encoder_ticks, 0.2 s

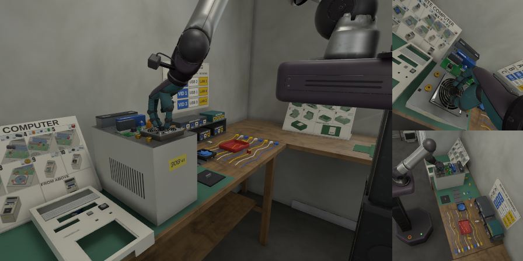R joints 0 49 40 121 63 -48 -49, 449 211 278, 0 0 -100, 100 -1 0, 25, tips 15 27 124, 24 67 125, 7 67 125, -10 40 66, -21 40 59. Torso joints 894. Base. Camera -26 614 422, 63 -73 -26, -76 -65 0
2043,2611,2508,3429,2759,1506,1494,25,15,27,124,24,67,125,7,67,125,-10,40,66,-21,40,59,894,0,0,2048

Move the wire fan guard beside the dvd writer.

2039,2626,2501,3427,2741,1500,1508,25,15,27,124,24,67,125,7,67,125,-10,40,66,-21,39,60,894,0,0,2048
